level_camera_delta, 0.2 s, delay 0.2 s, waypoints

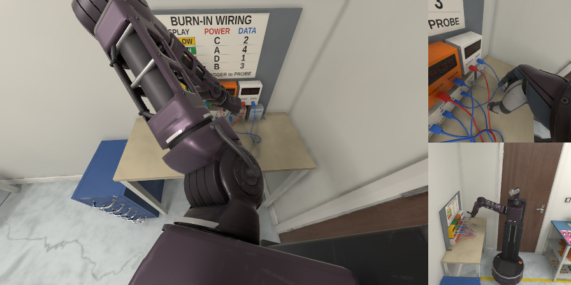R 73 406 498, -3 91 42, 100 1 7, 25, tips 13 13 105, 13 65 105, 5 37 63, -9 34 56, -18 32 50. Base. Head -78 52. Camera 609, 0 79 61, 100 0 0

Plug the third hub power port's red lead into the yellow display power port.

done
